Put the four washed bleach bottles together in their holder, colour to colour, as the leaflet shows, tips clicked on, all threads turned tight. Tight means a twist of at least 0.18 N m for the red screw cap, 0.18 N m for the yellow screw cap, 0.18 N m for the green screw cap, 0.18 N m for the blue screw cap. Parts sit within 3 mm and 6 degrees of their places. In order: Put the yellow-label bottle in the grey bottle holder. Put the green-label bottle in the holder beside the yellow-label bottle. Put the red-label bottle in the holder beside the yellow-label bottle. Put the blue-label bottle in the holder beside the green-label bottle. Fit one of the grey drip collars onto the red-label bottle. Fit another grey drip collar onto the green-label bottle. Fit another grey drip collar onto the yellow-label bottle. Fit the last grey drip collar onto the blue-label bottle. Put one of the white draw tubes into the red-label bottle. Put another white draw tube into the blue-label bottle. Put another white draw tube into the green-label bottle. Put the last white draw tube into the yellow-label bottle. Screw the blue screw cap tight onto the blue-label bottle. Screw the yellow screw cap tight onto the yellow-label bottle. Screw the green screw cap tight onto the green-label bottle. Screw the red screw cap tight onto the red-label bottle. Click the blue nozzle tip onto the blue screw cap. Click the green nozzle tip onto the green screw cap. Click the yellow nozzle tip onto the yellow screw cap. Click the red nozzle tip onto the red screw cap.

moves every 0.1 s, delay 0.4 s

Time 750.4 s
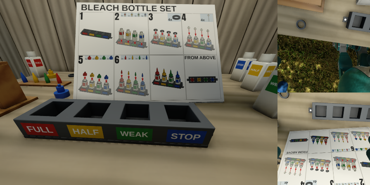C525 R515455294501600500400501496126t500425646i512574647m488574647e587411281 L422461279499600500600501504126t500575645i512426647m488426647e369430236 E498525

hold
E510500
E534498
E568497
E598496
E618495
E621495
E605495
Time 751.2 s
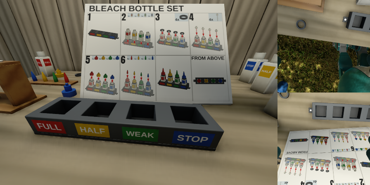C524 R523455292500600500400500508126t500425646i512574647m488574647e593411270 L429461288499600500600501492126t500575645i512426647m488426647e371430252 E505525

E574496
hold
hold
hold
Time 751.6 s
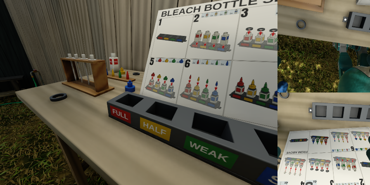C523 R552456272500600500417500555126t500425646i512574647m488574647e603412220 L467462314500600501584501445126t500575645i512426647m488426647e399431310 E533523

hold
hold
hold
hold
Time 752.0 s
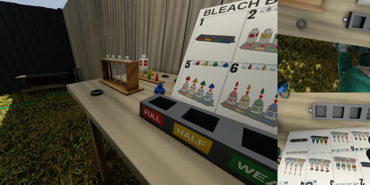C523 R558456265500600500425500566126t500425646i512574647m488574647e601412206 L479462318500600501575501434126t500575645i512426647m488426647e411431323 E541523

E494500
E475500
E446500
E414500
E385500
E363500
E348500
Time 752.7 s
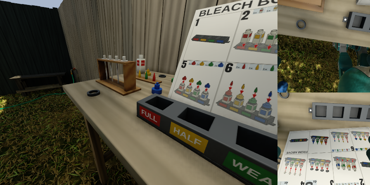C523 R554456270500600500419500559126t500425646i512574647m488574647e602412215 L471462315500600501581501441126t500575645i512426647m488426647e403431315 E536523

E343500
E347500
E361500
E384500
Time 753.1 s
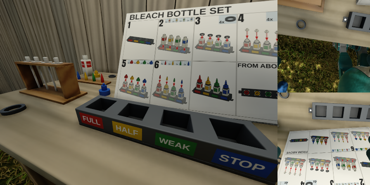C523 R523456292500600500400500509126t500425646i512574647m488574647e593412270 L429462288499600500600501491126t500575645i512426647m488426647e371431252 E505523

E413500
E447500
hold
hold
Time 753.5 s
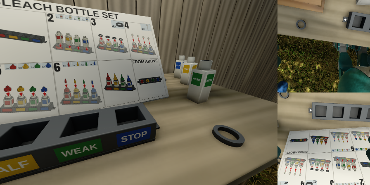C523 R481456293500600500414500449126t500425646i512574647m488574647e550412316 L406462235499600500586501551126t500575645i512426647m488426647e379431173 E469523

hold
hold
hold
hold
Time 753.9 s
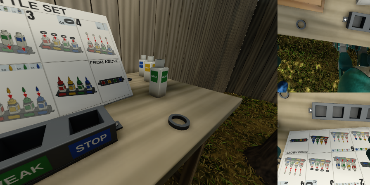C523 R469456289500600500424500434126t500425646i512574647m488574647e533412324 L406462218499600500575501566126t500575645i512426647m488426647e391431152 E459523

E502501
E516501
E544502
E578503
E606504
E619505
E613505
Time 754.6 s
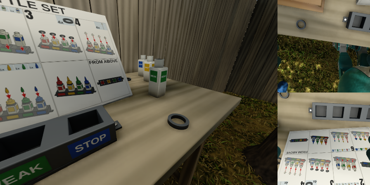C523 R471456290500600500422500437126t500425646i512574647m488574647e536412323 L406462221499600500577501563126t500575645i512426647m488426647e389431155 E461523

E589504
E554502
hold
hold
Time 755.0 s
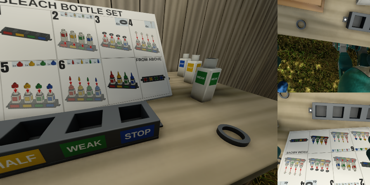C524 R501456296500600500403500476126t500425646i512574647m488574647e574411298 L413461261499600500597501525126t500575645i512426647m488426647e369431209 E486524

hold
hold
hold
hold
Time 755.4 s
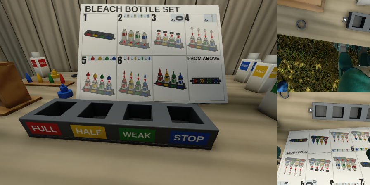C524 R517455294500600500400500500126t500425646i512574647m488574647e589411278 L424461281499600500600501501126t500575645i512426647m488426647e369430241 E500525

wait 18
R505503502500498500500t500505500i500495500m500495500 Lt500495500i500505500m500505500
R511506505500495500500t500512500i500488500m500488500 Lt500488500i500512500m500512500
R521510509500494501500i500489500m500489500 Lt500488500i500512500m500512500
R529515512500493501500t500510499i500490499m500490499 Lt500490500i500511500m500511500
R534518513500493500500t500507499i500490499m500490499 Lt500493500i500511500m500511500
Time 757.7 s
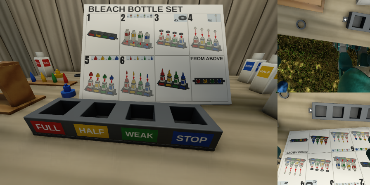C524 R519456294501600500400501499126t500426646i512572647m488572647e590412278 L424461282499600500600501500126t500574646i512427647m488427647e369430241 E500525

R536518514500493500500t500506500i500489500m500489500e527516491 Lt500495500i500511500m500511500
R536518515499493500500t500506500i500488500m500488500e527516489 Lt500495500i500511500m500511500
R536518515500492500500t500506500i500487497m500487497e525517489 Lt500494499i500511498m500511498
R536517515500492500500t500508500i500488493m500488493e524517488 Lt500492500i500511494m500511494
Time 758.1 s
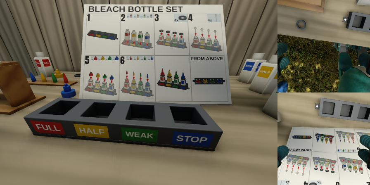C524 R530462298500600500401500489101t500440645i512558647m488558647e600418276 L424461282499600500600501500101t500560646i512442647m488442647e369430241 E500525

R537517515500492500500t500508500i500487486m500487486e522515487 Lt500492499i500512488m500512488
R537517515500492500500t500509498i500488487m500488487 Lt500491498i500512486m500512486
R537517515500491501500t500509494i500496493m500496493 Lt500491495i500506492m500506492
R536517515500492501500t500509491i500497496m500497496 Lt500491492i500504495m500504495
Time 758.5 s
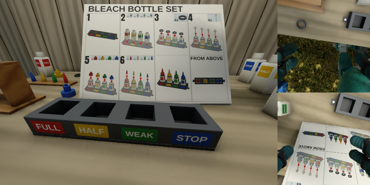C524 R548470306499600499403499476074t500449645i512540642m488540642e611425271 L424461282499600500600501500075t500552646i512459643m488459643e369430242 E500525

R536517515500492500500t500510488 Lt500490488i500502498m500502498
R536517515500492500500t500510494i500500499m500499499 Lt500490493i500500499m500500499
R536517515501492500500t500503501i500497499m500497499 Lt500496501i500502499m500502499
R537517515501492500500t500499500i500499500m500499500 Lt500502501i500501500m500501500
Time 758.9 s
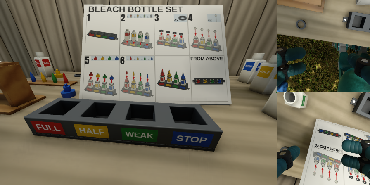C524 R562477311498600498406497466056t500459640i512532632m488532632e620432265 L424461282499600500600501500056t500541641i512468632m488468632e369430241 E500525

R537516515500492500500t500501495 Lt500500495
R537515516500493500500e506504492 Lt500497494
R537515516501494500500t500502499i500498500m500498500 Lt500499498i500501499m500501499
R537515515501494500500t500501499i500501500m500501500 Lt500497500i500503499m500503499
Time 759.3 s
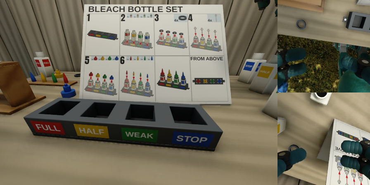C524 R580485318497600498412497453046t500466635i512529630m488529630e625437261 L424461282499600500600501500047t500534636i512470631m488470631e369430241 E500525

R537515514500494500500i500499500m500499500 Lt500501500i500501500m500501500
R535514515500495500500i500501500m500501500 Lt500498498i500502499m500502499
R531512513500497500500m500501500 Lt500500498i500498500m500498500
R523509510501498500500
